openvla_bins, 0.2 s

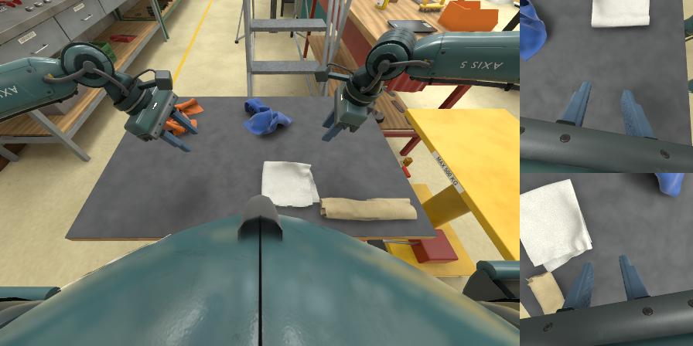R 177 -112 506, -18 40 90, 17 -89 43, 35. L -171 -83 467, 49 43 75, -22 90 -38, 41. Base. Head 0 54. Camera 1300, 0 -58 -81

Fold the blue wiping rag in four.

128 128 128 128 128 128 80 128 128 128 128 128 128 94 128 133 128 128 128
